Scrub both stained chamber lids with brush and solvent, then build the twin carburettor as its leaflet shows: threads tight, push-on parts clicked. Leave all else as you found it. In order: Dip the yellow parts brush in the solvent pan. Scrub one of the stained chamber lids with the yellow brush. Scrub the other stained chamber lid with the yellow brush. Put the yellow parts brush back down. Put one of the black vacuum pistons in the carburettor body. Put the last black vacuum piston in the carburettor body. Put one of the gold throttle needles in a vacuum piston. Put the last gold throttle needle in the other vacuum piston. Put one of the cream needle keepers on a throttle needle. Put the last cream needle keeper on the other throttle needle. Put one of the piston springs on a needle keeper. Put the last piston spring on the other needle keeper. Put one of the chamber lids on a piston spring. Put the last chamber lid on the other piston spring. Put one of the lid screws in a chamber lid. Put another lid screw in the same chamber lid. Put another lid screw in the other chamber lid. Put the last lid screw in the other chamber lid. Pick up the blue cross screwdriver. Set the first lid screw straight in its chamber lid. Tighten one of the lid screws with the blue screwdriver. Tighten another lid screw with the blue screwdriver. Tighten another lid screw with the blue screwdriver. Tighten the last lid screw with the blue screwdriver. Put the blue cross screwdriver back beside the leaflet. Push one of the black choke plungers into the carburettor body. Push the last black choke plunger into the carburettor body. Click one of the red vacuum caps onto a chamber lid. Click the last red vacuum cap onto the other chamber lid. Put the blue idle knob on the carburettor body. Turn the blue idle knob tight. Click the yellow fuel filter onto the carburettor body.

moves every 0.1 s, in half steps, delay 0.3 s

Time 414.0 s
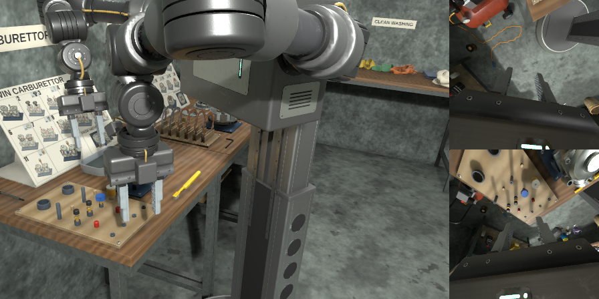C524 R423598467520594473580500561049e380521539 L469599394500600500587500550047e499505347

B497500485
B494500473
B492500463
R500500506 L498498506 B490500453
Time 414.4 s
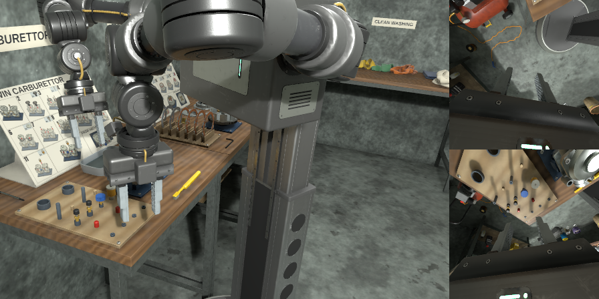C524 R423598468520594473580500560049e382521542 L469599394500600500587500549047e497505348

B488501444
B487501438
B486501432
B484501426
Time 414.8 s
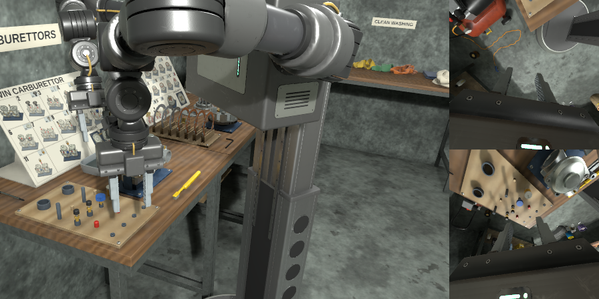C524 R424598483517594471587500550049e394521563 L461599404500600500592500539047e482505356

R501500502 B483501421
L501498502500502500500 B483501419
B483501420
B483501420
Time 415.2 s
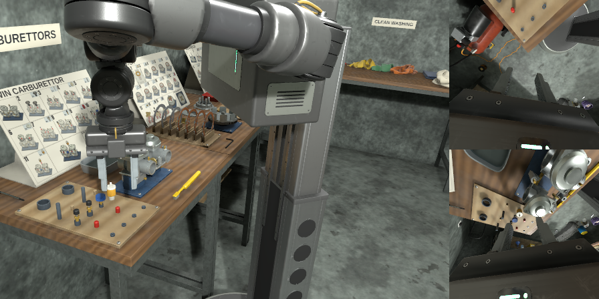C524 R431598508510594468595500531049e420521594 L451599423500600500598500519047e461505372

B483501423
B484501427
B485501432
R501498498 B487501439
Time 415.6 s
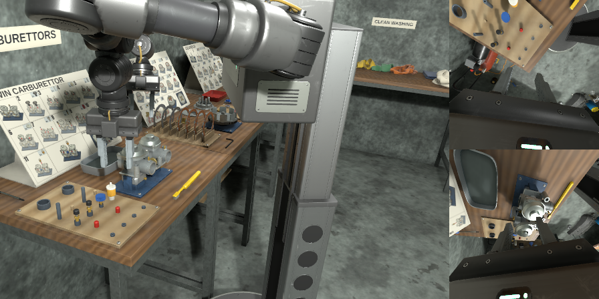C524 R446598535502594466600500507049e455521620 L445599448500600500600500494047e443504395

B489501447
B491501457
L499502496 B492501466
R497500497 B494500475
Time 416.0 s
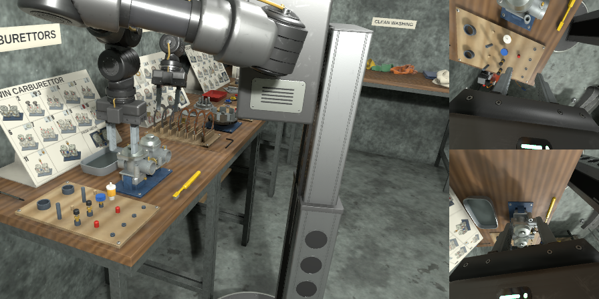C524 R463598553495594466599500487049e486521635 L445598468500600500597500474047e432504416

L501500496500498500500 B497500487
R499500498
hold
hold
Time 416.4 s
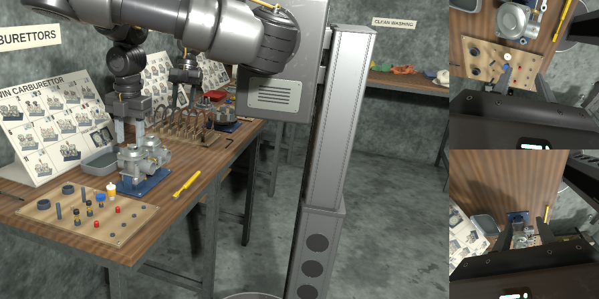C524 R472598560492594467598500478049e500521639 L446599477500600500594500465047e429505425

hold
hold
L484518483500480500477
L463542464500458500500
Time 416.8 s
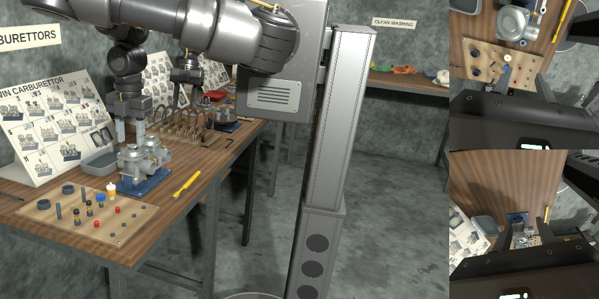C524 R472598560492594467598500478049e500521638 L445599477500600500594500466047e429505425

L443566446500444500500
L431578436500438500500
L428586433500436500500
L434590435499438502500e508562446
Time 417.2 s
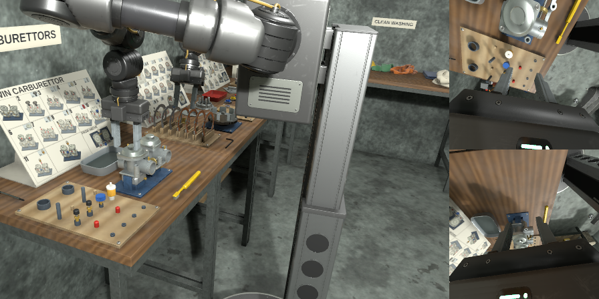C524 R472598560492594467598500478049e500521638 L441604473500600500599500485032e429511417

L448584449501450502500
L463574464501464502500
L478558481499480502500
L492540493
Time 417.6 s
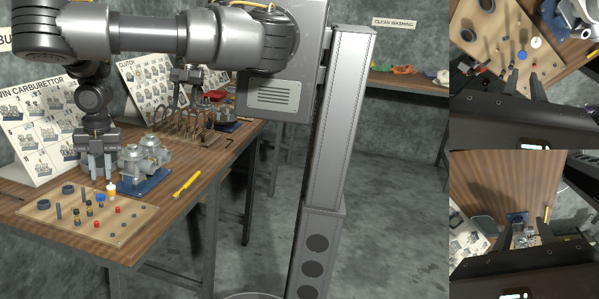C524 R472598560492594467598500478049e500521638 L427623459501600500596500529024e430525406

L499520502
hold
hold
hold
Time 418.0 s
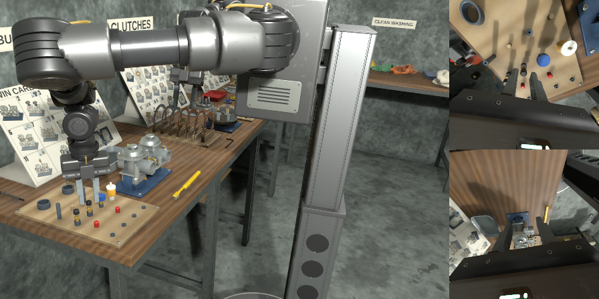C524 R472598560492594467598500478049e500521638 L422634455500600500591500541024e431531405

L500500500500498500475
hold
L500500500
hold
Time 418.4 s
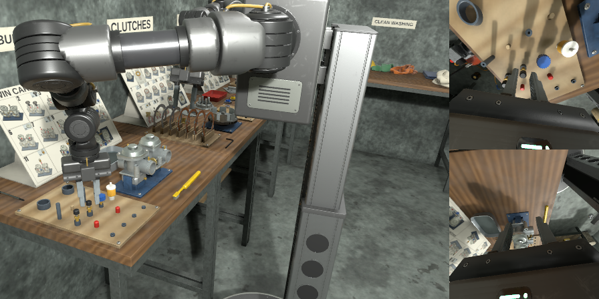C524 R472598560492594467598500478049e500521638 L423634456500600500591500541024e431531405

L500496500
L500478500
L503458503
L515442521e496460507
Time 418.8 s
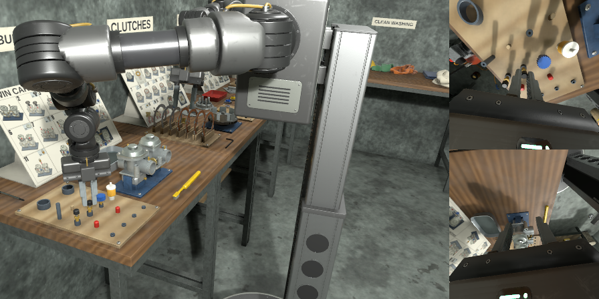C524 R472598560492594467598500478049e500521638 L423634456500600500591500541012e431531405

L528434539e490454526
L542426562e487452544
L553422574e488452563
L557424583e488452576
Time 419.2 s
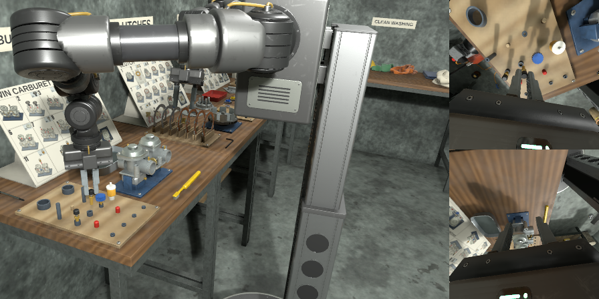C524 R472598560492594467598500478049e500521638 L425623460499600500591501541012e430524407

L560432586e491440587
L561448584501500498500e498438593
L555464576e502456586
L542492556e502488565
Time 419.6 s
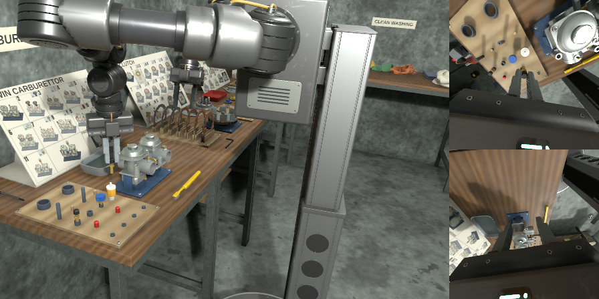C524 R472598560492594467598500478049e500521638 L437607477499600500591501541012e428513423

L525516535
L510536515
L501540502
L501532498
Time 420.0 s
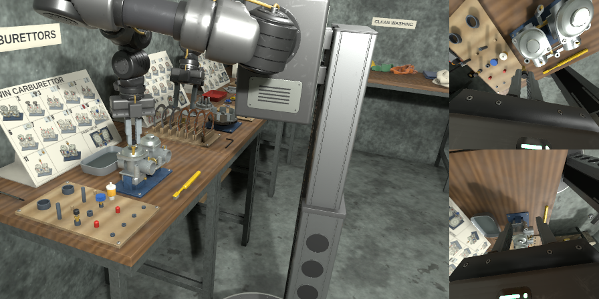C524 R472598560492594467598500478049e500521638 L446604489500600500591500541012e428509437

L500522500
L501522502
L500526500
L500520500
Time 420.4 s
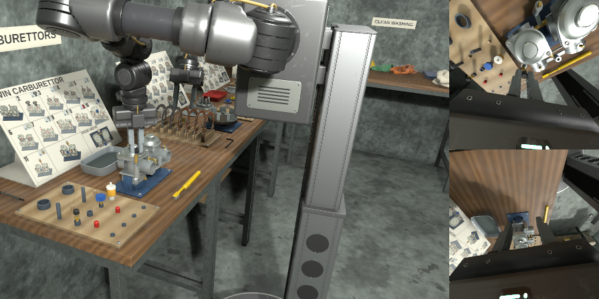C524 R472598560492594467598500478049e500521638 L446611489500600500591500541012e428515439

hold
hold
hold
hold
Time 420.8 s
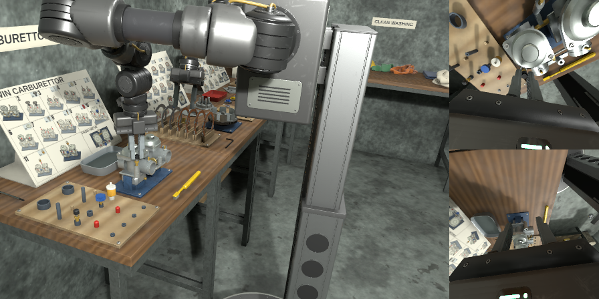C524 R472598560492594467598500478049e500521638 L446615490500600500591500541012e428518439

hold
L501506498
L501514498
L500518500
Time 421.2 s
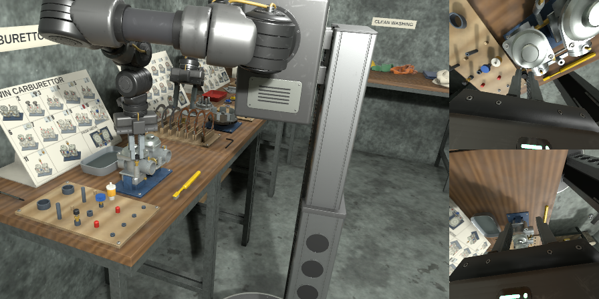C524 R472598560492594467598500478049e500521638 L446615490500600500591500541012e428518439

L500518500
L500514500
hold
hold
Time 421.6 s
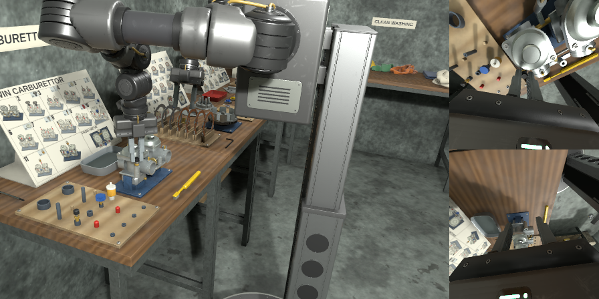C524 R472598560492594467598500478049e500521638 L446617489500600500591500541012e427520439

hold
L502504501
L502496501
L501494502
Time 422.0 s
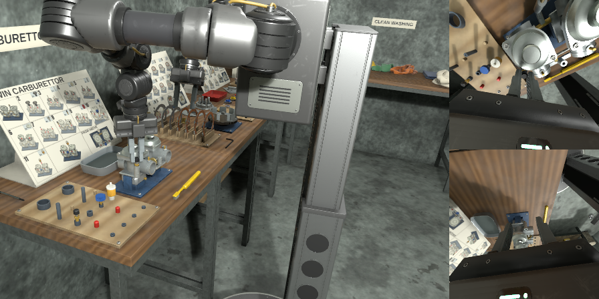C524 R472598560492594467598500478049e500521638 L446617489500600500591500541012e427520439

hold
hold
hold
hold
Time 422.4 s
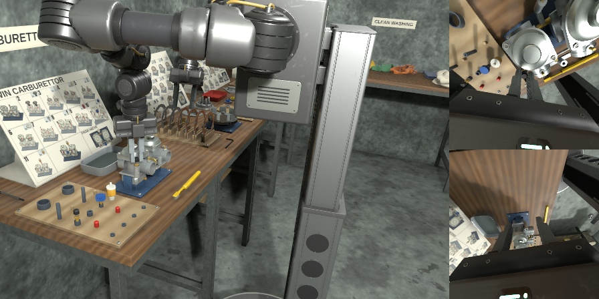C524 R472598560492594467598500478049e500521638 L446617489500600500591500541012e427520439

L501494502500500500513
hold
hold
hold
L501498498
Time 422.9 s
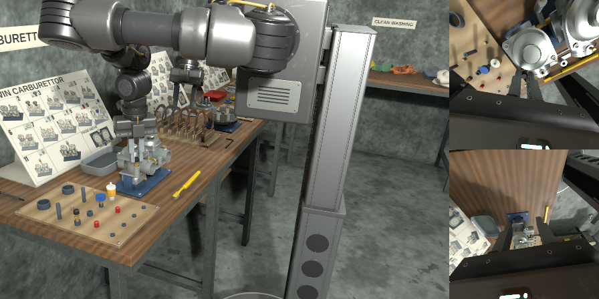C524 R472598560492594467598500478049e500521638 L446617489500600500591500541023e427519439

L499484498
L497468495500504500500
L489468482500524500500e500464477
L479478465500546500500
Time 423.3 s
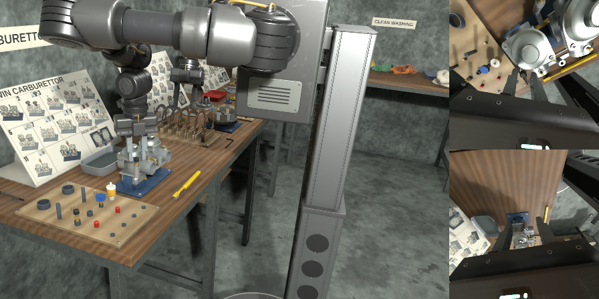C524 R472598560492594467598500478049e500521638 L446615489500600500591500541025e427518439

L465494442500566500500
L452508423500578500500
L444518413500584500500
L445524409500584500500e510500415
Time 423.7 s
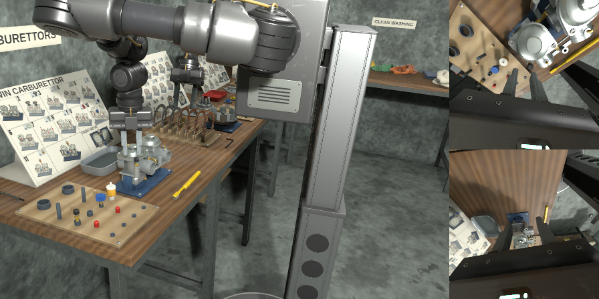C524 R472598560492594467598500478049e500521638 L442610483500600500599500512025e428513431

L445530409500586500500
L445534411500586500500
L447544411500586500500e517532428
L448554416499584502500e517544436
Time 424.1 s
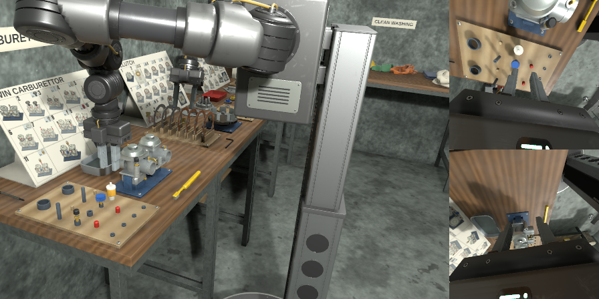C524 R472598560492594467598500478049e500521638 L430615464500600500589500454025e429513413

L459560434499566502500e512546453
L474558459499544502500e510552474
L488546484499522502500
L497534497
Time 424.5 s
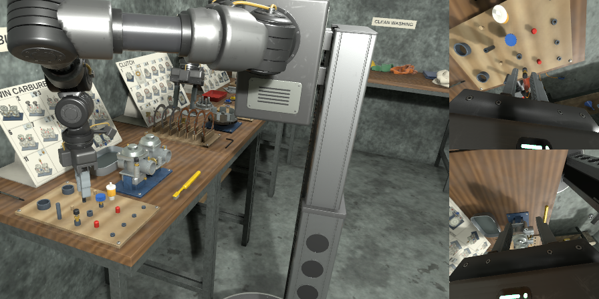C524 R472598560492594467598500478049e500521639 L420626447500600500550500413025e433521399

L499516502
L502506501500500500500
hold
hold
